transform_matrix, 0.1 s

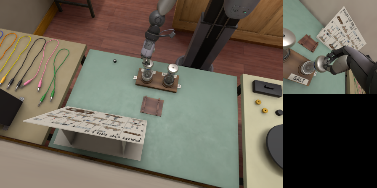R 500 -420 198, -1 0 -100, 98 -22 -1, 10, tips 11 26 104, 21 49 105, 4 49 105, -9 36 47. Base. Camera 992 -359 897, -40 -7 -91, -21 98 2
matrix: 0.221 0.975 -0.008 0.500 0.975 -0.221 0.000 -0.420 -0.002 -0.008 -1.000 0.198; gripper: 0.010; thumb: 0.011 0.026 0.104; index: 0.021 0.049 0.105; middle: 0.004 0.049 0.105; ring: -0.009 0.036 0.047
base: 0.000 0.000 0.000

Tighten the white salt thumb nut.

matrix: 0.379 0.925 -0.008 0.500 0.925 -0.379 0.003 -0.420 0.000 -0.008 -1.000 0.198; gripper: 0.000; thumb: 0.016 0.050 0.093; index: 0.018 0.036 0.100; middle: 0.004 0.039 0.100
